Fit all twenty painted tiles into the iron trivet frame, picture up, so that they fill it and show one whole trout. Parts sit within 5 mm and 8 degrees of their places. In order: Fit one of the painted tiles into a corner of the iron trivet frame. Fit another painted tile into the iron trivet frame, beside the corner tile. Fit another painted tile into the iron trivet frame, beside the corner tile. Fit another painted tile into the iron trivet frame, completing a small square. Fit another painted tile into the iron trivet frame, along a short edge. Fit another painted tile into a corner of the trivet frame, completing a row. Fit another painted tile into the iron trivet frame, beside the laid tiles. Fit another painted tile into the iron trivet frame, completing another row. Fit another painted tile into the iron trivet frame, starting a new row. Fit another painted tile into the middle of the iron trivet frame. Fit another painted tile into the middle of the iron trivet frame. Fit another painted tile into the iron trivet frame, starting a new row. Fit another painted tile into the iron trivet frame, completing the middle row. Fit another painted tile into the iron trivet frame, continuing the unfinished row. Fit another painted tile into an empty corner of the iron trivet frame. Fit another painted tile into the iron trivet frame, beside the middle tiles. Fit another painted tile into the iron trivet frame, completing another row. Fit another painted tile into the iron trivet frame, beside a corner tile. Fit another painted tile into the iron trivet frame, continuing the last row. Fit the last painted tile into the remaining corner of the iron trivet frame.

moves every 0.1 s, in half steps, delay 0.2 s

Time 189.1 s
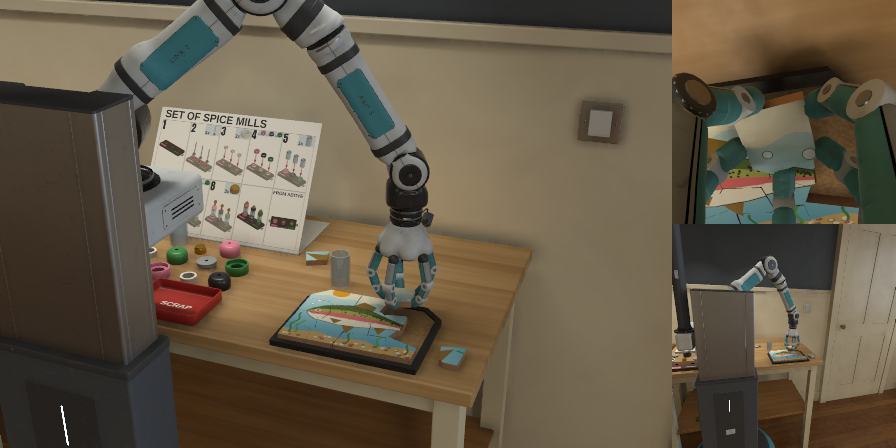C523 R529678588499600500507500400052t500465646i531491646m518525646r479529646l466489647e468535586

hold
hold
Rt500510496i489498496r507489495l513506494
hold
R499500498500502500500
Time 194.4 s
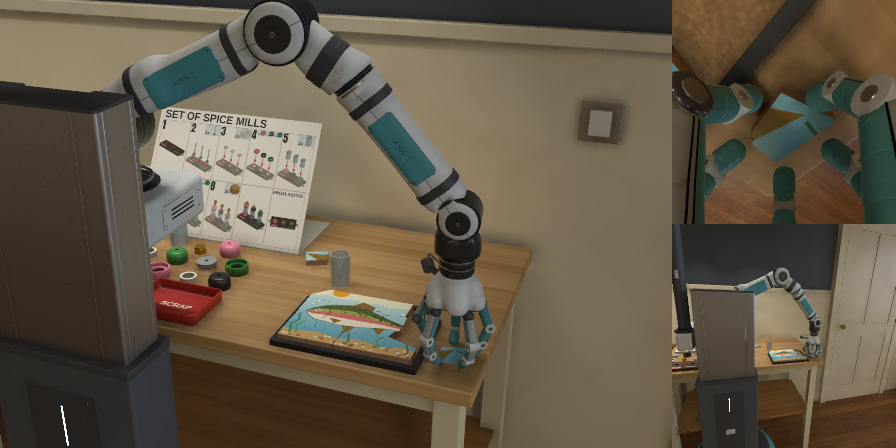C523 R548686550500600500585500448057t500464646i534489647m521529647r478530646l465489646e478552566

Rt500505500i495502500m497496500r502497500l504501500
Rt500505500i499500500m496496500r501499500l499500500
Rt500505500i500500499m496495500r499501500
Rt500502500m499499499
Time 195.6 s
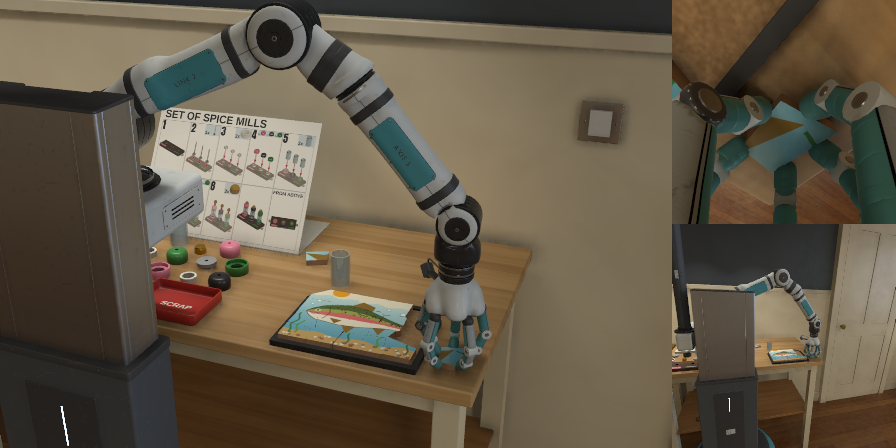C523 R548687550500600500585500448041t500473646i529491646m515523646r483526645l468489646e478552566

R492470506500520500500
R485470510500540500500
R477474513500564500500m496488495r502492497l512506495
R472476516500582500500
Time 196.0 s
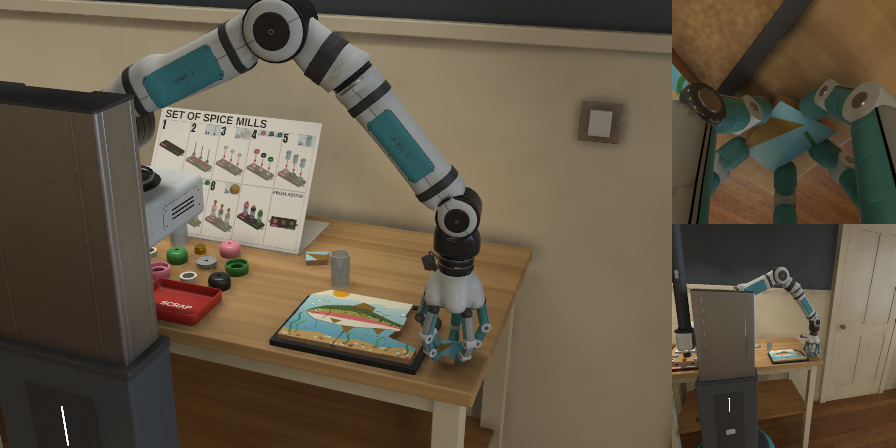C523 R548683551500600500582500442041t500473646i529491646m515523646r483526645l468489646e477548567

R466484518500588500500
R466490518500590500500
R469494519500592500500m497487495
R468498520500592500500
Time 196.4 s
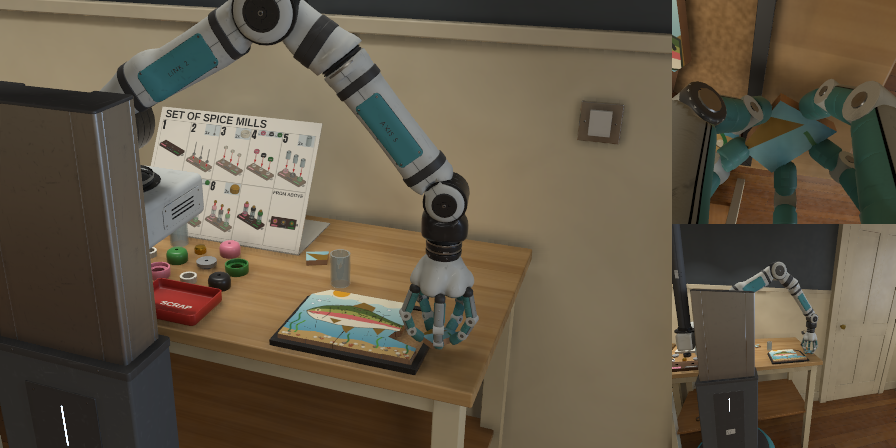C523 R542678554500600500537500407041t500473646i529490646m515523646r483526645l468489646e473542569

R468500520500590500500r501491498
R469502519500588500500
R472502516500578500500
R477504513500560500500
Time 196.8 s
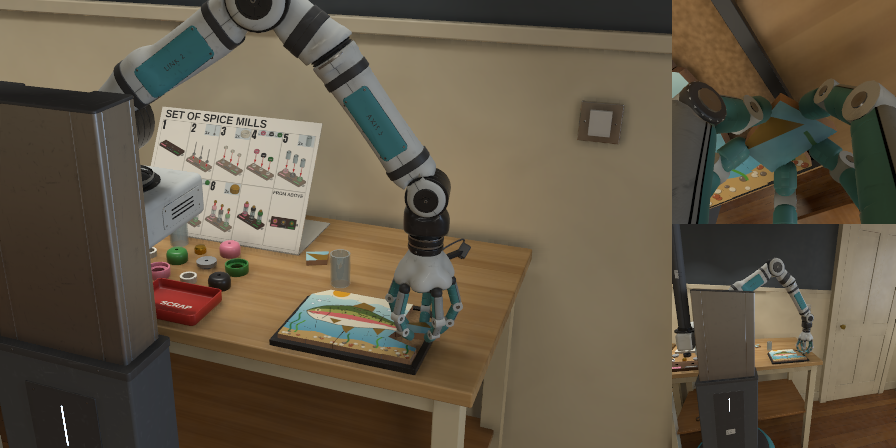C523 R534678559500600500460500408041t500473646i529490646m516522646r483526646l468489646e469537571

R486508507500536500500
R494510502500516500500
R497506499i487504495m498487495r500491497
hold
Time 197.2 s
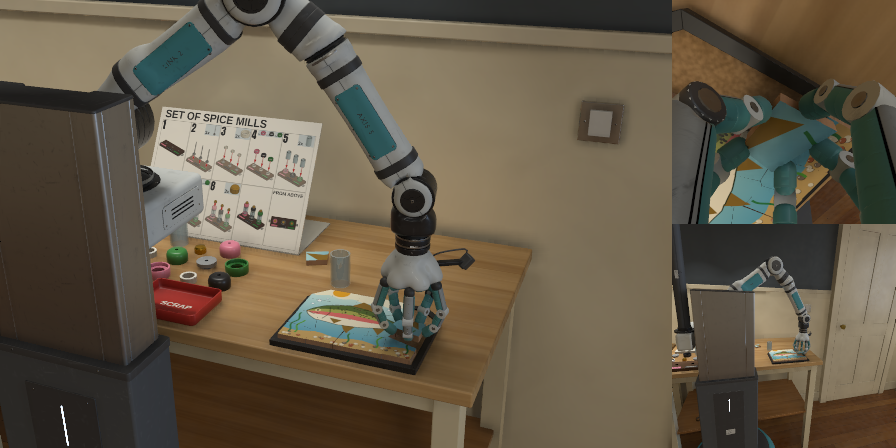C523 R530680561500600500428500430041t500473646i529490646m516522646r483526646l468489646e469537572

hold
R498502501500496500500
R501504502503492501500
hold
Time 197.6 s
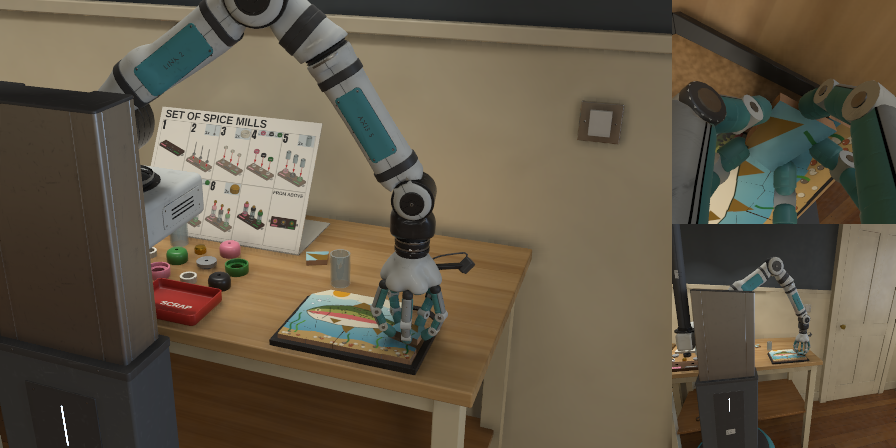C523 R530680561500600500428500431041t500473646i529490646m516522646r483525646l468489646e469537572

R499498498500498500500
R497502499
R497506502
R496504501i487504494m499487495r499491497l513506495
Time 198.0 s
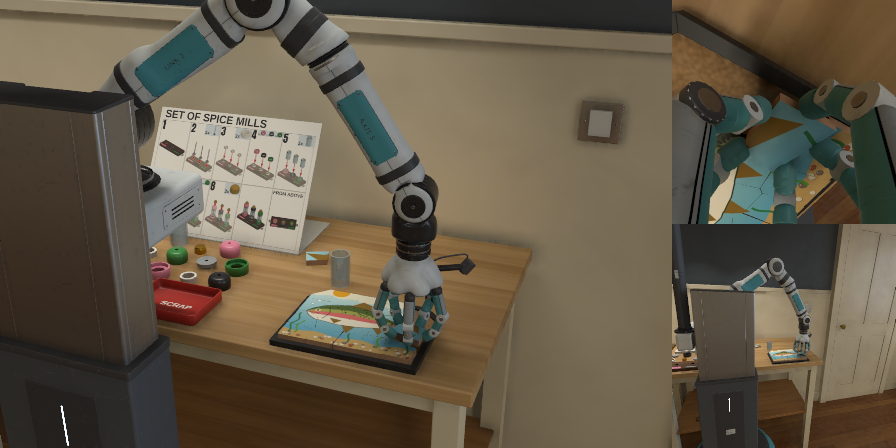C523 R531681561499600501430500428041t500473646i529490646m516522646r483525646l468489646e470538571

R493500500500498500500
R490498500
R490498500
hold
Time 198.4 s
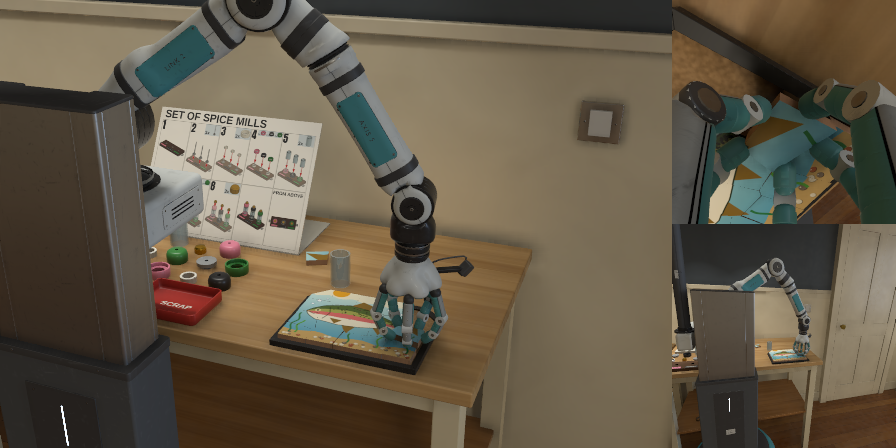C523 R530682561499600501431500428041t500472646i529490646m516522646r483525646l468489646e470538571

hold
hold
Rt500504498i493503498m499494498r499496499l507503498
Rt500499500i499500500m500499500r500499500l501500500
Ri501500500m501500500r500501500l499500500
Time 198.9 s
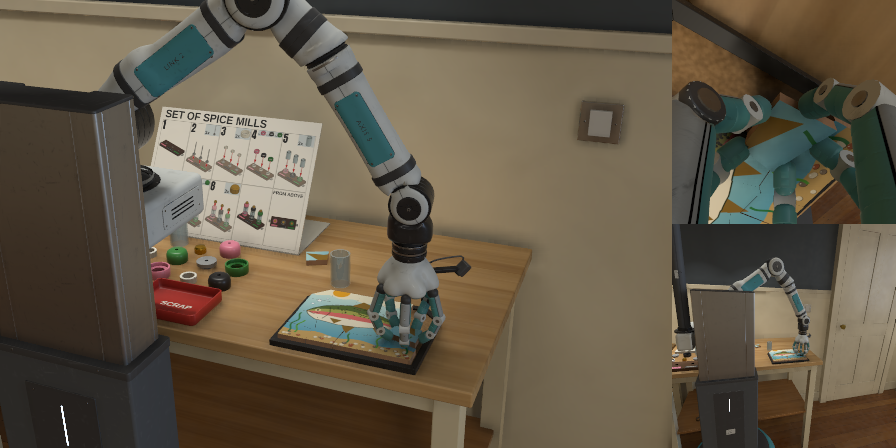C523 R529682561499600501431500428041t500472646i529490646m516522646r483525645l468489646e470538571

Rm501501500r499501500
Rt500500499l499500500
Rt500499500i501500500m501501500r498501500
Rt500495500i505499500m504504500r496504500l495499500
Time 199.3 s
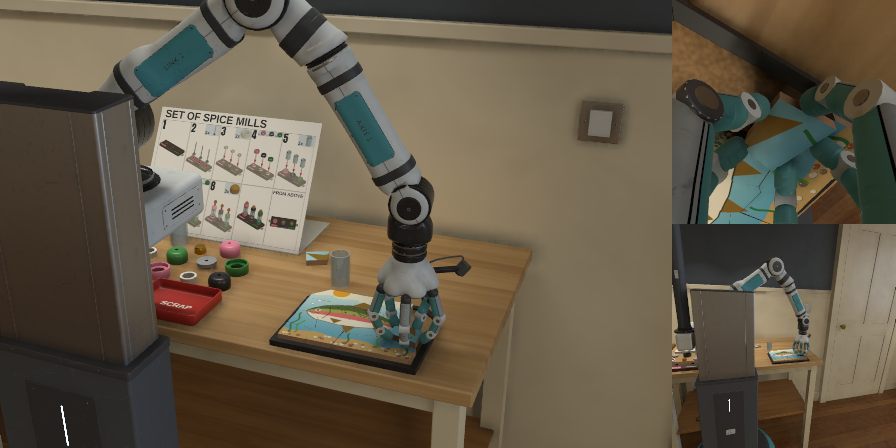C523 R529682561499600501431500428044t500470646i531489647m517523646r482527646l466488647e470538571

Rt500490501i509498500m508510500r494506501l493498500
Rt500492500i506498500m508510500l494499500
Ri503499500m505507500r498503501l498500500
Rm502504500r500501500
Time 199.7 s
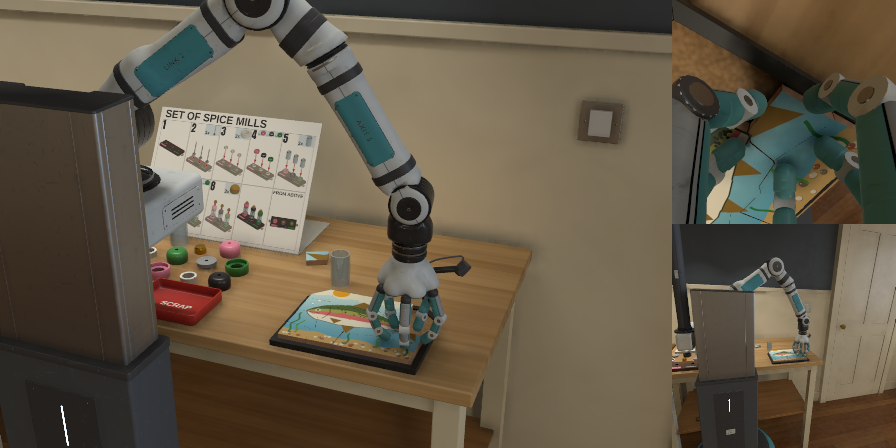C523 R529682561499600501431500428058t500463647i537488647m521529646r478531646l461487647e470538571

Ri499501500r500499500l502501500
Rr500499500l502501500
hold
Rm500500501
hold
Rm499500501
R497494502t500499500i501500500r500501500
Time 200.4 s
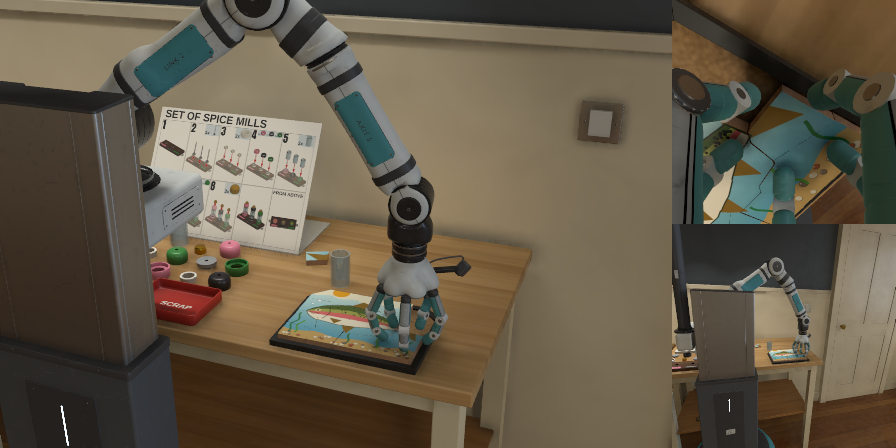C523 R529682561499600501431500428064t500461646i537488647m524533647r477532647l462488647e470538571

R497482502
R494472509500492500500m500499500
R486470522500476500500
R478472542499456498500
R469474565500434500500
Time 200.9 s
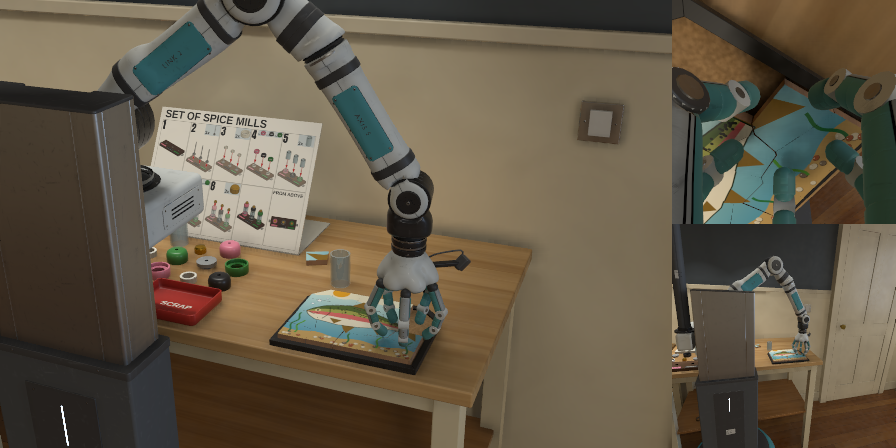C523 R529679562499600501433500426065t500460646i538488647m524534647r477533647l462488647e468535572

R462474579500420500500
R458476584502414499500
R457476585502412499500
R457478585500412500500
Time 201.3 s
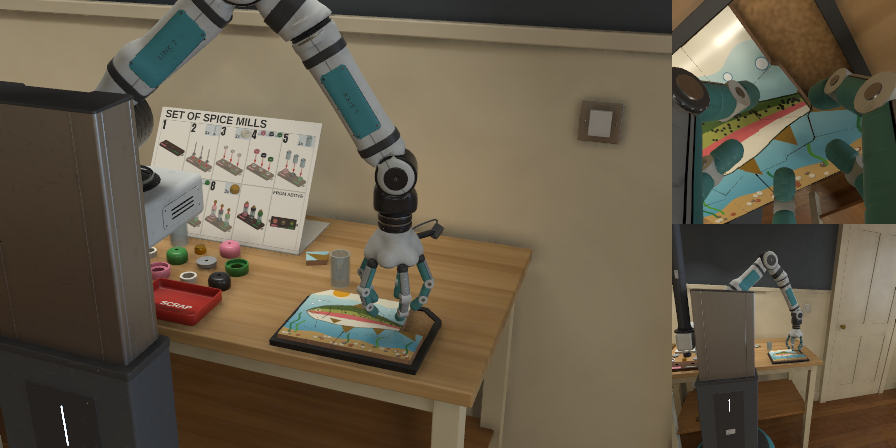C523 R521672577500600500482500402065t500460646i538488647m524533647r477533647l462488647e460527581

R458478584500414500500
R458478584501414502500
R458480584501412502500
R457482583500412500500
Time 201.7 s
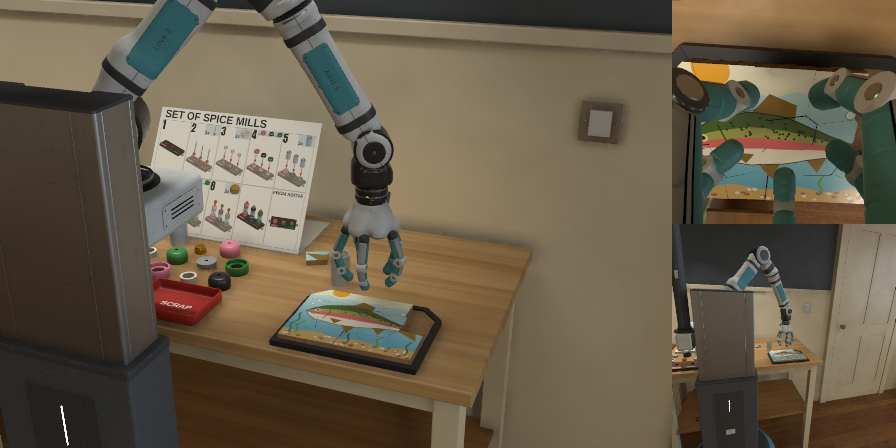C523 R512668596500600500548499412065t500460646i538488647m524533647r477533647l462488647e453521590

R457488583502412499500
R458496584503412501500
R458502584501414502500
R458502584500414500500
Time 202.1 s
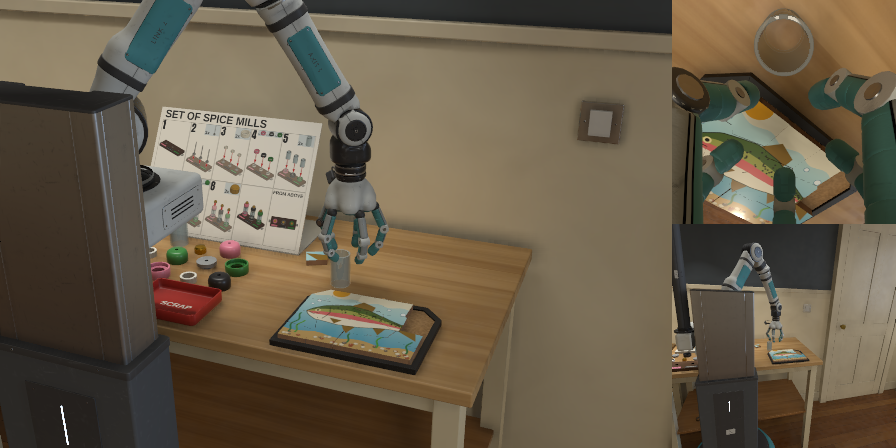C523 R504665613501600499589499455065t500460646i538488647m524533647r477533647l462488647e447519596

R457506583500412500500
R459512581501412502500
R461530578501418502500
R465556573501424502500
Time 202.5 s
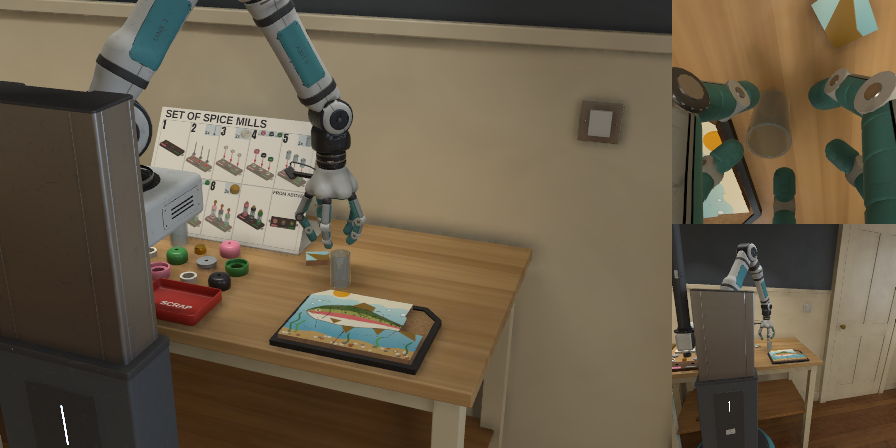C523 R493666634501600499596500529065t500460646i538488647m524533647r477533647l462488647e443519608

R472562555503442501500
R484544530502466499500
R493522512502484499500
hold
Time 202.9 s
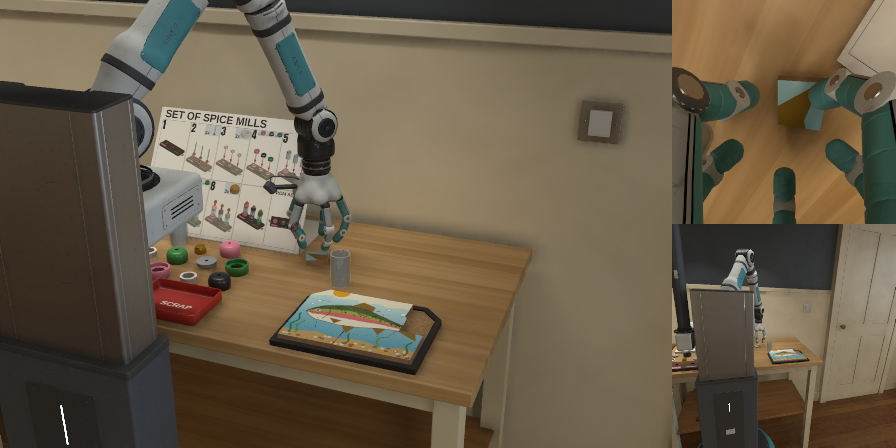C523 R486678648500600500569500572065t500460646i538488647m524533647r477533647l462488647e447526619

R499500498
hold
hold
hold
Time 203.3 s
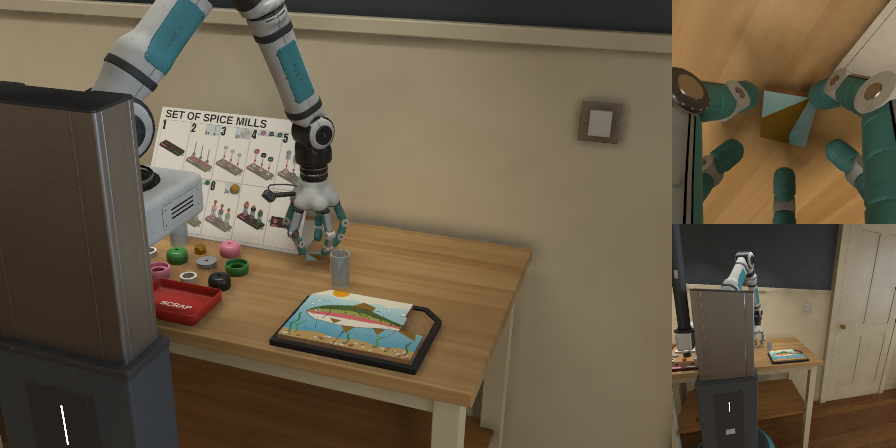C523 R486679649501600500566500575065t500460646i538488647m524533647r477533647l462488647e448527619

hold
R499498496
hold
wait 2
R501518497t500503500i497501500m497496499r502497500l504501500
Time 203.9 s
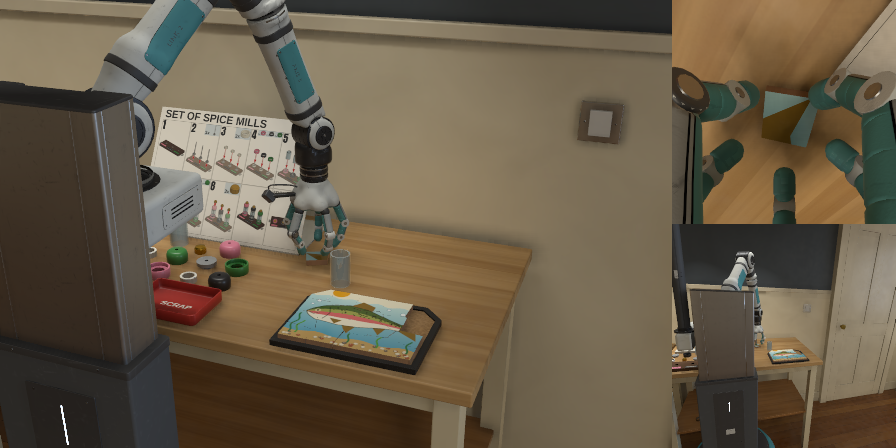C523 R486679649500600500566500575065t500460646i538488647m524533647r477533647l462488647e448527619

R501534497t500504500i495501500m496495499r503496500l505502500
R499534498r503496500l505502500
R499524498t500504500i495501500m497496500r503496500l505502500
R499512498t500504500i495502500m497496500r503496500l505502500
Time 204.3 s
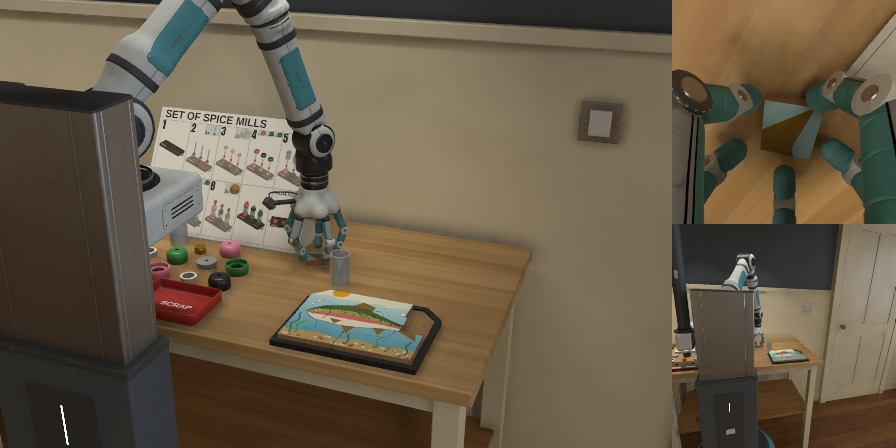C523 R486685649500600500566500575056t500463646i534489647m521529646r479529647l466489647e451531622

Rt500504500i495502500r503496500l505501500
Rt500499500i495502500m500501500r500499500l505501500
Ri499500500m500501500l505502500
Rl505502500
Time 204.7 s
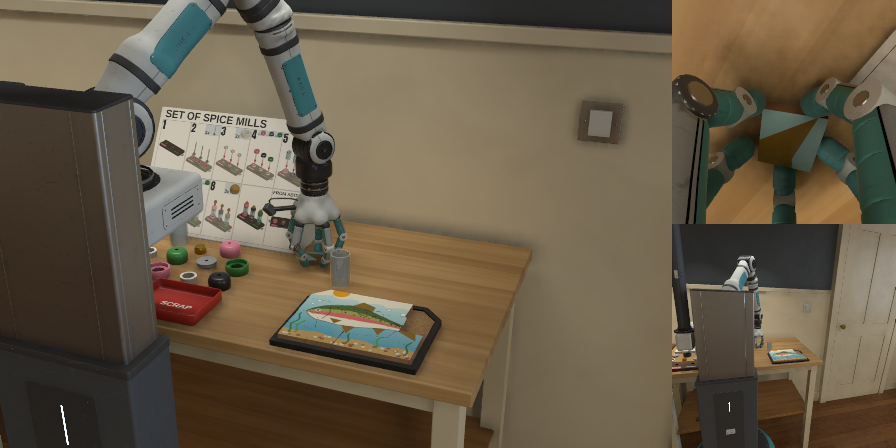C523 R486687649500600500566500575051t500466647i531490647m519527647r481527647l471491647e452532622

Ri501500499l505502500
Rt500501500i496502499m499497499r503497499l503501499
Rt500505499i491503497m496493498r505493497l507502497
Rt500508497i487504495m493490495r508489495l511504494
Rt500508497i486505494m492489495r508489495l512504494
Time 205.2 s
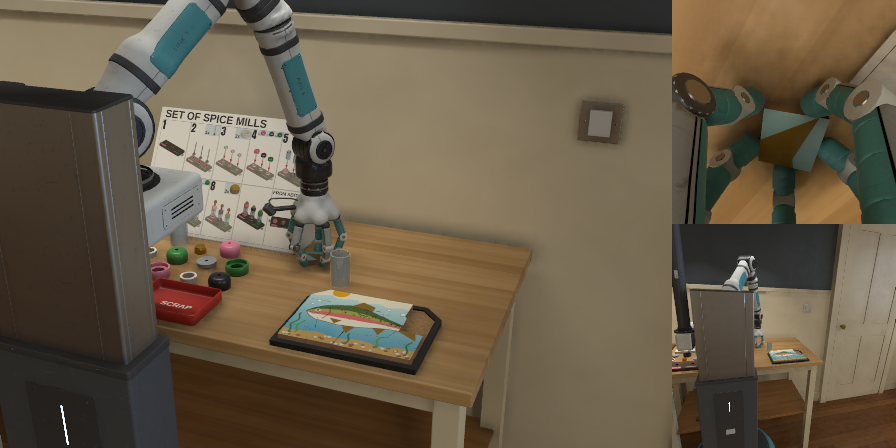C523 R486687649501600500566500575052t500465646i530490647m520527647r481527647l476492647e452532622

Rl511505494
R499496498t500505498r508491495
R499486498i486505494
R499472496500502500500
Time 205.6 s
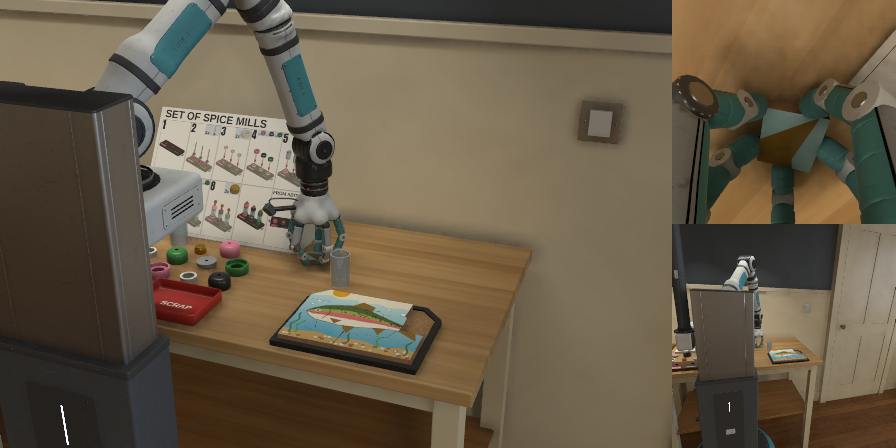C523 R486687649500600500566500575047t500469645i529490647m519526646r481525646l477491646e452532622

R509450484500510500500l510506495
R517430469500522500500r509492496
R533418441500542500500
R548420418500558500500
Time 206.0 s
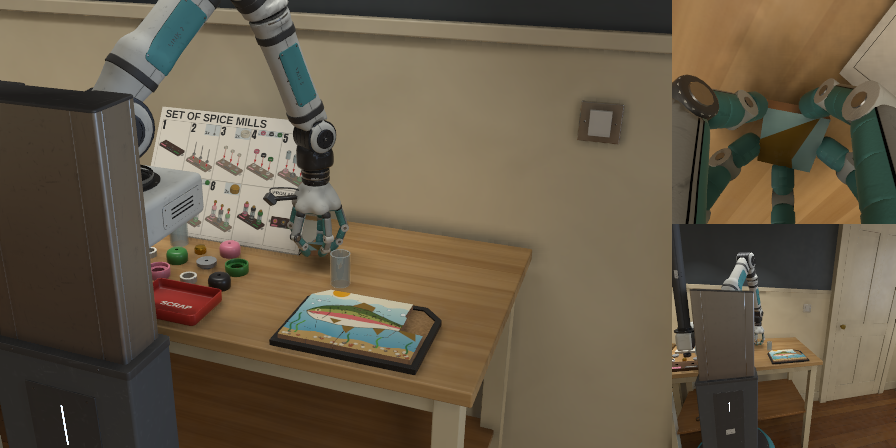C523 R487679647501600500571499571047t500469645i529490647m519526646r481524646l477491646e449528619

R558444404498568501500l509507495
R562472399498574501500
R564492398500576500500
R563502397500574500500
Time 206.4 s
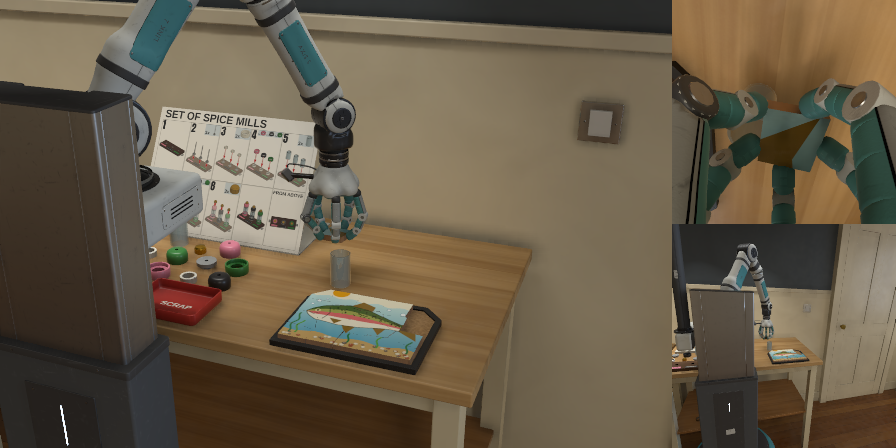C523 R500664626500600500597500525047t500469645i529490647m519526646r481525646l477492646e446519602

R561512398498574501500
R562520399497574499500
R561526398499574498500
R561526398499574498500
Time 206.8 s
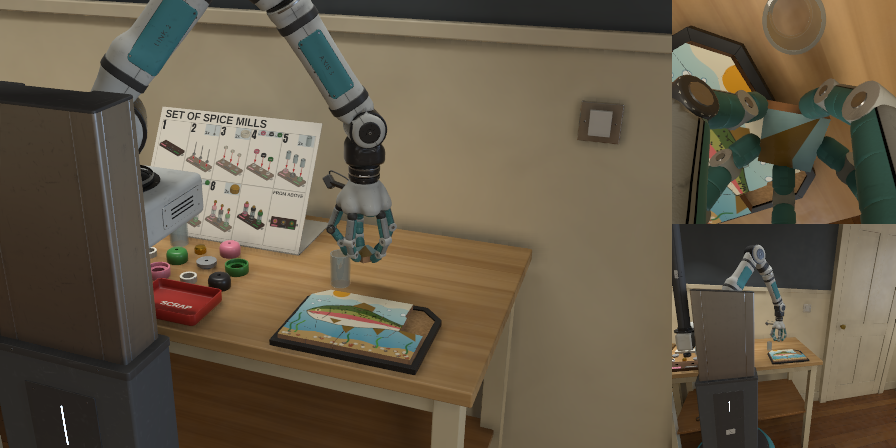C523 R514667603499600500595501468047t500469645i529490647m519526646r482525646l477492646e454523592

R562526399499574498500
R558528404497572499500
R548532418497560499500
R536534439499544498500
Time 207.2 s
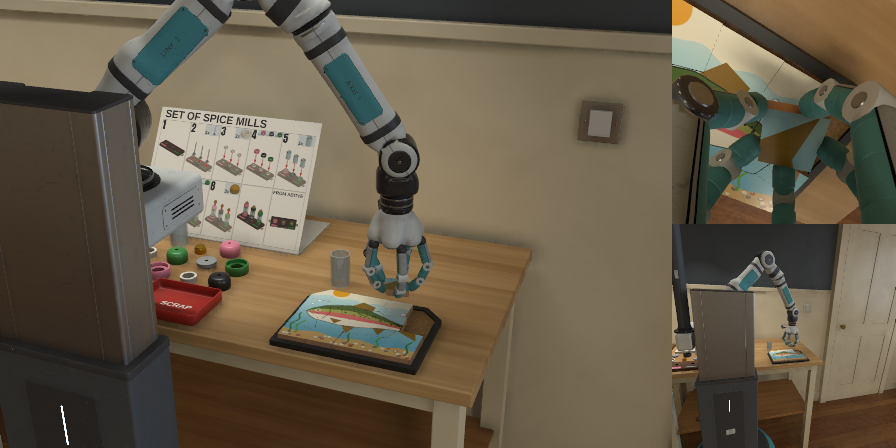C523 R528673581499600500562500422047t500469645i529490647m519526646r482525646l477492646e465531582

R518530466499526498500
R507524488499510498500t500503499m492489495r510491495l508507495
R501512497
hold
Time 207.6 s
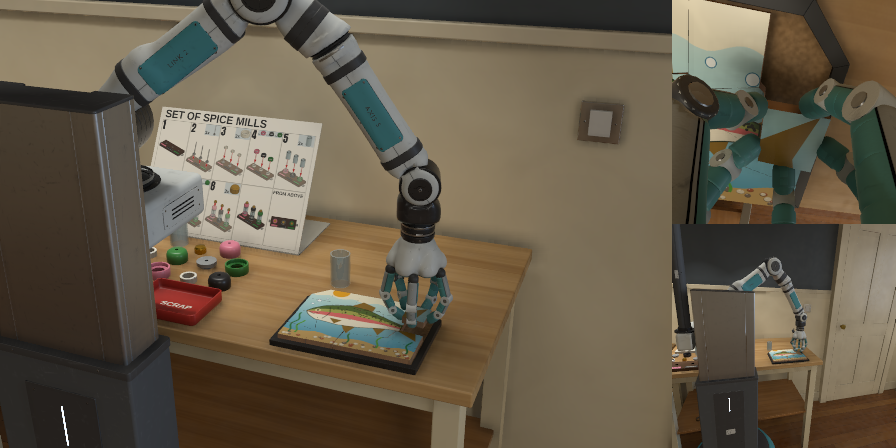C523 R534679572499600500543500410047t500469645i529490647m519526646r482525646l477492646e470537578

R498498501
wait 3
R497498502
hold
hold
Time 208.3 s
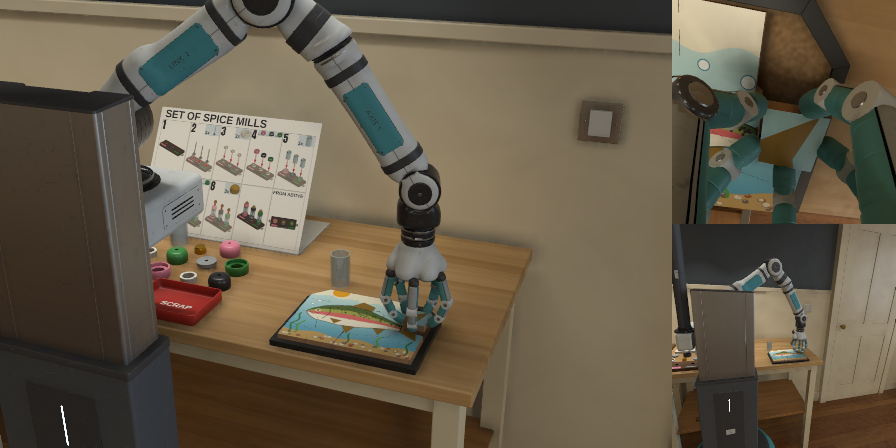C523 R534680572500600500543500410047t500469645i529490647m519526646r482525646l477492646e471538578

hold
R497500499501498497500
R497502499501496497500
R497506499
R497508499i486506494l507507496
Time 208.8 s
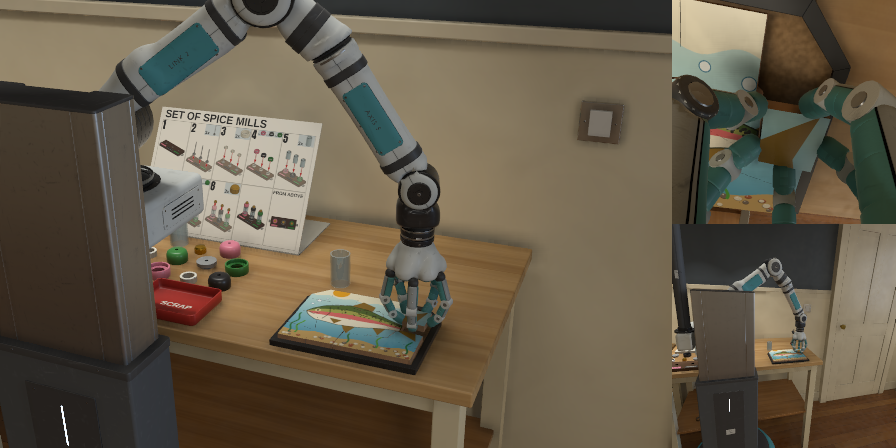C523 R534681572501600500544499410047t500469645i529490647m519526646r482525646l477492646e471538578

R494504499
R492498498
R493498497
hold
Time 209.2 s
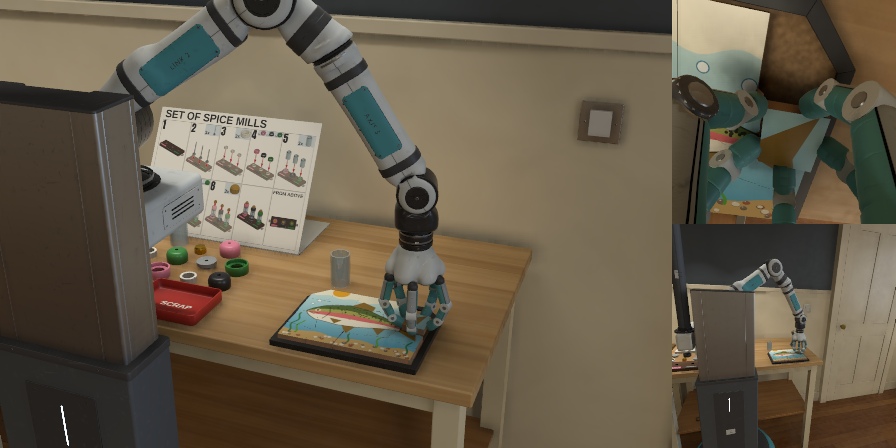C523 R533682572501600500545499411047t500469645i529490647m519526646r482525646l477492646e471538577

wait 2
Rt500501500i493503498m495495498r505495498l504503499
Rt500501500i499500500m500499500r500499500l501500500
Rt500499500i501500500m500501500r500501500l499500500
Rr500501500
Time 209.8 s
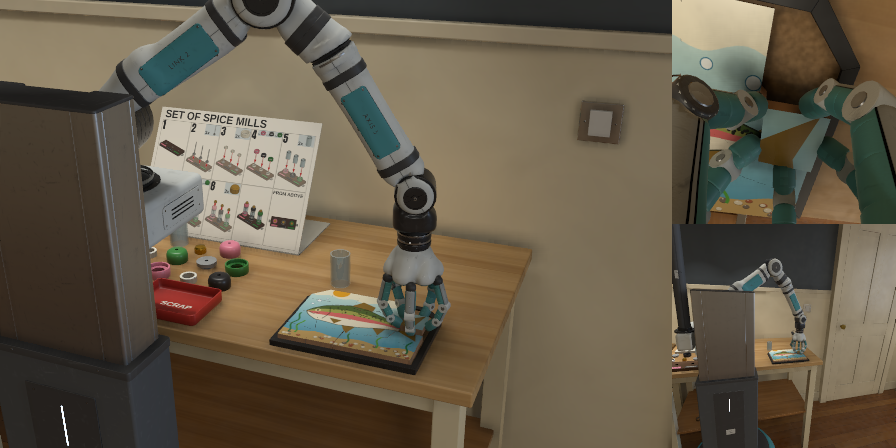C523 R533682572501600500545499411048t500468646i530490647m520526647r482525646l477492646e471538577

Rt500499500m500500499r500501500l499500500
Rt500498500i501500500m500501500r499501500l498500500
Rt500496500i503499500m502503500r498504500l496499500
Ri503499500r497504500l495499500
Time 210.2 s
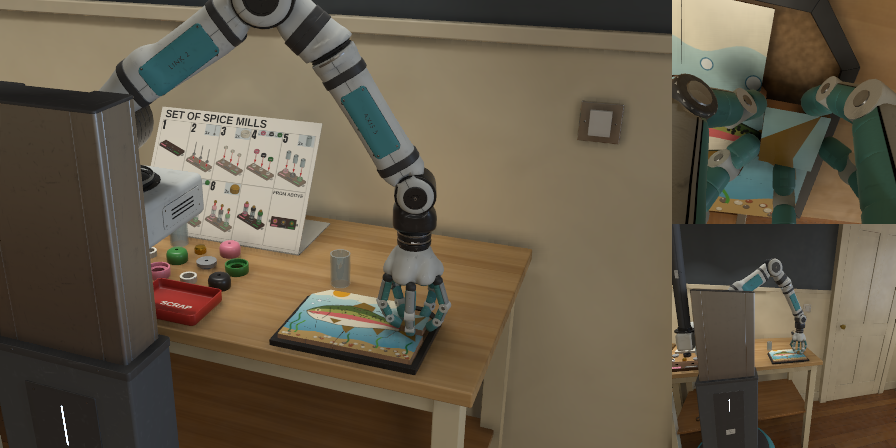C523 R533682572501600500545499411051t500467646i532489647m521528647r481526647l475491646e471538577

Rt500499500m501501500l497500500
Rt500501500
Rt500502500
hold
hold
